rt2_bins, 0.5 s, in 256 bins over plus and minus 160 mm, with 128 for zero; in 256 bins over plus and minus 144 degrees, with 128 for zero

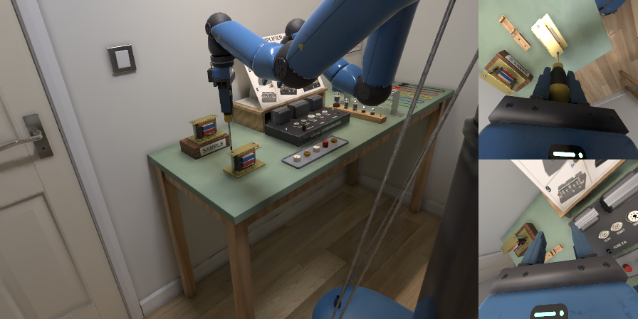R 449 -476 236, 45 -32 -83, -84 -45 -28, 50. L 528 -172 242, 0 0 -100, -14 99 0, 30. Base. Camera 211 691 538, 28 -84 -47, -96 -28 -7

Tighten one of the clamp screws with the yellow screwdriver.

0 128 128 128 128 128 128 119 126 128 126 128 128 176 255 128 128 128
